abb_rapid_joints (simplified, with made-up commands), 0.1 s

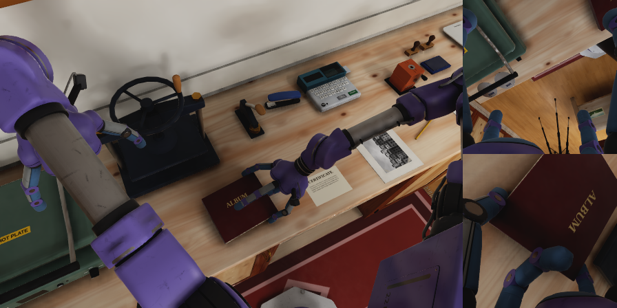R joints -32 88 133 76 -35 84, 438 -257 41, 41 47 -79, 85 -52 13, 155, tips 0 -71 189, 140 0 161, -2 104 181, 26 0 113. L joints 107 -18 7 125 149 -153, 727 13 434, 1 -1 -100, -38 -93 0, 195, tips 0 110 179, 110 0 179, 0 -110 179, -110 0 179. Camera 348 126 979, 24 -45 -86, -88 -48 0
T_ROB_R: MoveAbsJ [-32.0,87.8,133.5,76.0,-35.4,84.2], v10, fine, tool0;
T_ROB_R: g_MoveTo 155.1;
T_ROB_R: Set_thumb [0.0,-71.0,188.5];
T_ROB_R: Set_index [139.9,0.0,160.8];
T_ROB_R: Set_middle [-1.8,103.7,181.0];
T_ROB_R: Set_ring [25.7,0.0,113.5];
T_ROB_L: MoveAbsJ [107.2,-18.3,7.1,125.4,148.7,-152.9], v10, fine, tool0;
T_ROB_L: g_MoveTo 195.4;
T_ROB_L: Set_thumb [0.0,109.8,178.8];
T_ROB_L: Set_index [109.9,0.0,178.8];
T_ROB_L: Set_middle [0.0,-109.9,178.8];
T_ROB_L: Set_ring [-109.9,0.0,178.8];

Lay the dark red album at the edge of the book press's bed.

T_ROB_R: MoveAbsJ [-29.4,77.9,134.0,72.9,-43.6,85.4], v400, fine, tool0;
T_ROB_R: g_MoveTo 140.6;
T_ROB_R: Set_thumb [0.0,-52.4,188.6];
T_ROB_R: Set_index [140.1,0.0,160.6];
T_ROB_R: Set_middle [0.1,80.0,186.1];
T_ROB_R: Set_ring [25.5,0.0,113.5];
T_ROB_L: MoveAbsJ [107.5,-18.3,6.6,125.9,148.1,-152.5], v20, fine, tool0;
